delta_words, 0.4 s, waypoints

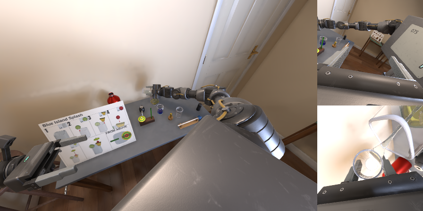R -94 576 697, -82 32 47, -1 82 -57, 51. L -245 330 112, 93 7 35, 35 -34 -87, 110. Base. Head -42 48. Camera 719, 0 74 67, 100 0 0

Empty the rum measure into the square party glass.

R right 6 up 7 tipleft 12 close 6 L right 0
